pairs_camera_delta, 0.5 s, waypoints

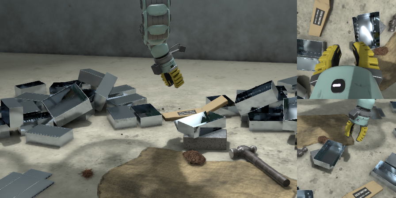R 99 -62 1891, 40 83 39, 55 12 -82, 31. Camera 752, -4 -95 -31

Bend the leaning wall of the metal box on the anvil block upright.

position x=+40 y=+7 z=-19 rotation rx=-3.5 ry=-12.2 rz=-0.8 grip=-2
